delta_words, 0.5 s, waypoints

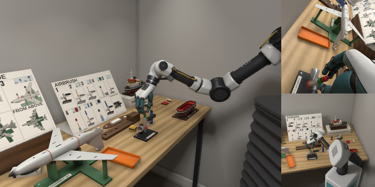R 24 398 942, 1 100 1, -74 1 -68, 17, tips 15 31 125, 24 63 125, 6 63 125, -10 40 66, -21 40 59. Base. Camera 538, 0 31 95, 100 0 0

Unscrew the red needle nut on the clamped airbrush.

R left 1 near 3 cw 65 close 1t500500500i500501500m500501500r500500500l500499501
